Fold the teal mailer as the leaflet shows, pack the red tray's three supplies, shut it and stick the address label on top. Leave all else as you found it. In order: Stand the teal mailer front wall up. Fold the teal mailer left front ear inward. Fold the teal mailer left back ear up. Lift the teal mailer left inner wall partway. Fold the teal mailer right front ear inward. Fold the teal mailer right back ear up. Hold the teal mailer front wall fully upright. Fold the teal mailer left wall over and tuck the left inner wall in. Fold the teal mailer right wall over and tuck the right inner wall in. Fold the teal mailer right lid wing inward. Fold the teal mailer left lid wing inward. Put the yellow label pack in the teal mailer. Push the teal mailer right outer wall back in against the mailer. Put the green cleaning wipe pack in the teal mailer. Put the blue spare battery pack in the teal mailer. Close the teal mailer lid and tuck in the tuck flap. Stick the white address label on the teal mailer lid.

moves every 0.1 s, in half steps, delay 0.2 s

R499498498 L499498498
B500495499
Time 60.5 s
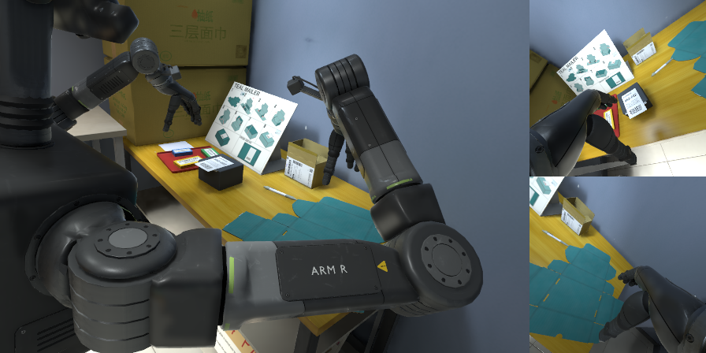C526 R547568408500600500564500577096t515488623i521606624m504606625r487607622l472604602e553562326 L445578490500600500436500423096t515512623i521394624m504394625r487393622l472396602e365573460

B500482497
B499466494
B498455492
B498451491
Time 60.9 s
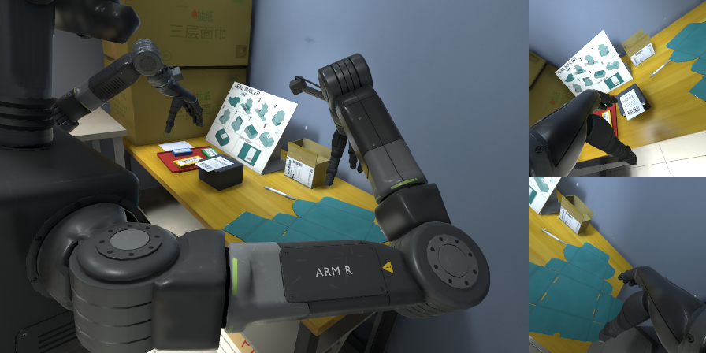C526 R551568404501600499564500577096t515488623i521606624m504606625r487607622l472604602e559562320 L451578486501600499436500423096t515512623i521394624m504394625r487393622l472396602e372573456

B499456493
B500468495
B500485498
hold
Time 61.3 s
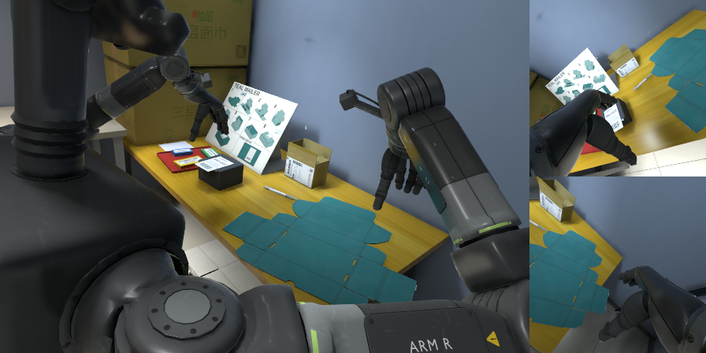C526 R568569387499600500566500575096t515488623i521606624m504606625r487607622l472604602e570562307 L469577471500600500434500425096t515512623i521394624m504394625r487393622l472396602e385573446

hold
hold
L506494491
R506500491
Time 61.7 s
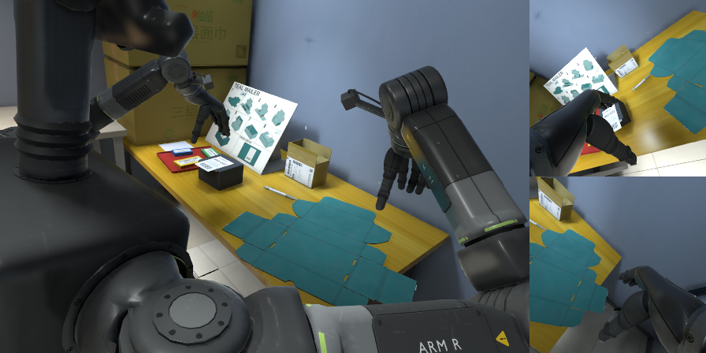C526 R568568388500600500566500575096t515488623i521606624m504606625r487607622l472604602e573562305 L469578472500600499434500425096t515512623i521394624m504394625r487393622l472396602e388573444

hold
hold
hold
hold
